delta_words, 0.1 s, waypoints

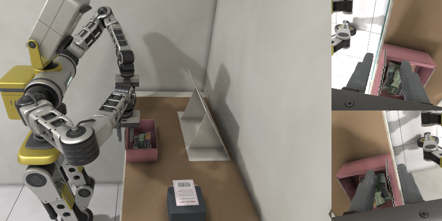R -123 637 816, 0 100 9, -100 1 -9, 32. L -151 634 1122, 2 100 -9, 100 -1 9, 40. Base. Camera 808, 3 52 85, 100 -6 0

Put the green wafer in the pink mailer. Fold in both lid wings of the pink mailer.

R up 1 L down 3 tipaway 0 B500500500
